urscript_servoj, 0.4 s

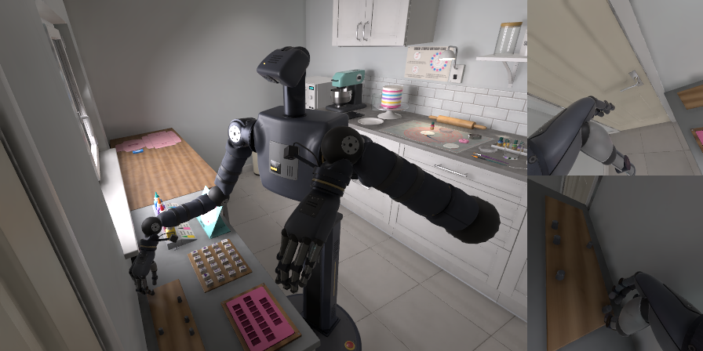R joints 9 24 0 85 43 -63 -31, 536 -318 44, 0 0 -100, 90 44 0, 26, tips 15 26 124, 24 68 125, 6 66 125, -10 40 66, -21 39 59. L joints 71 71 -37 122 76 -97 42, 466 324 474, 0 0 -100, -100 0 0, 96, tips 15 12 123, 21 -106 124, 4 -106 125, -13 -107 122, -28 -104 102. Torso joints 802. Base. Camera 809 578 860, -64 -63 -44, -67 74 -7
servoj([0.1630, 0.4250, -0.0050, 1.4906, 0.7459, -1.0916, -0.5477]) # right
rq_move(186) # right
set_thumb([0.015, 0.026, 0.124]) # right
set_index([0.024, 0.068, 0.125]) # right
set_middle([0.006, 0.066, 0.125]) # right
set_ring([-0.010, 0.040, 0.066]) # right
set_little([-0.021, 0.039, 0.059]) # right
servoj([1.2327, 1.2351, -0.6427, 2.1310, 1.3191, -1.6934, 0.7400]) # left
rq_move(0) # left
set_thumb([0.015, 0.012, 0.123]) # left
set_index([0.021, -0.106, 0.124]) # left
set_middle([0.004, -0.106, 0.125]) # left
set_ring([-0.013, -0.107, 0.122]) # left
set_little([-0.028, -0.104, 0.102]) # left
set_torso([0.802])
set_base([0.000, 0.000, 0.0000])

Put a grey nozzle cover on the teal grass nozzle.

servoj([0.1620, 0.4128, -0.0121, 1.4420, 0.7482, -1.0486, -0.5781]) # right
rq_move(219) # right
set_thumb([0.015, 0.033, 0.124]) # right
set_index([0.024, 0.062, 0.125]) # right
set_middle([0.006, 0.058, 0.125]) # right
set_little([-0.022, 0.039, 0.059]) # right
set_base([0.000, 0.000, 0.0002])
